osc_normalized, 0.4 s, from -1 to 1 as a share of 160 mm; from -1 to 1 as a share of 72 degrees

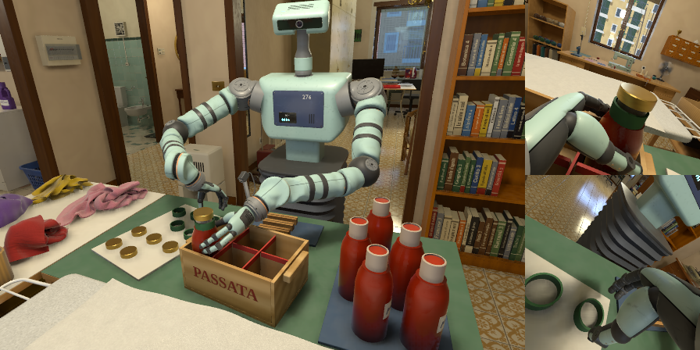R 419 -189 62, 0 1 -100, -87 50 0, 55, tips 12 5 104, 18 73 106, 3 73 105. L 664 -46 135, 35 -83 -44, -92 -39 -1, 76, tips 12 5 105, 17 -84 106, 3 -84 106. Base. Camera 1214 334 534, -86 -37 -36, -38 92 -3

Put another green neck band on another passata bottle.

[0.000, 0.000, 0.000, 0.000, 0.000, 0.000, -0.36, 0.000, 0.000, 0.000, 0.000, 0.000, 0.000, 0.000, 0.000, 0.000, -0.030, 0.070, 0.067, 0.002, 0.001, 0.000, -0.91, 0.000, 0.000, 0.000, 0.000, 0.008, 0.001, 0.004, 0.006, 0.001, 0.000, 0.000, 0.000]
